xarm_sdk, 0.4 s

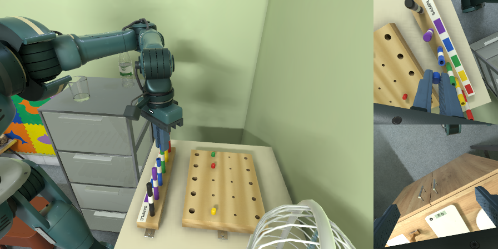R 306 -295 312, 0 0 -100, 0 100 0, 110. L 349 275 140, 1 0 -100, -92 40 -1, 11. Base. Camera 568 -106 483, -31 78 -54, 93 38 2
right.set_servo_cartesian([305.9, -294.8, 312.1, 180.0, 0.0, 179.9])
right.set_gripper_position(850)
left.set_servo_cartesian([349.4, 275.1, 140.2, -179.4, 0.2, -113.5])
left.set_gripper_position(85)
base.move(0.0, 0.0, 0.0)

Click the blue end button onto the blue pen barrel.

right.set_servo_cartesian([306.1, -294.7, 312.1, 180.0, 0.0, 179.9])
left.set_servo_cartesian([338.8, 269.4, 126.2, -179.7, -0.1, -113.4])
left.set_gripper_position(0)
base.move(0.0, -0.2, 0.0)
